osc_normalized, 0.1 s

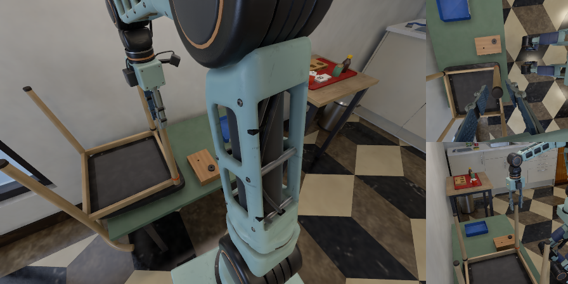R 472 78 439, -1 0 -100, -97 -23 1, 46. Base. Camera -7 102 795, 63 -28 -72, -41 -91 0

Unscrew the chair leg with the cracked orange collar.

[-0.004, -0.001, -0.037, -0.003, -0.005, -0.027, 0.40, 0.000, 0.000, 0.000]
